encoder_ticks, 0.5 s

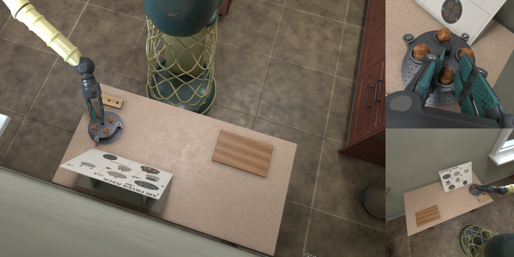R joints 91 75 50 131 -1 35 86, 613 -291 94, 73 30 -62, 38 -92 0, 26. Torso joints 814. Camera 1051 211 1442, -32 -3 -95, -18 98 3
3083,2901,2618,3543,2036,2449,3032,26,814

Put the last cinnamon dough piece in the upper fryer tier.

3092,2905,2616,3548,2046,2450,3024,35,814
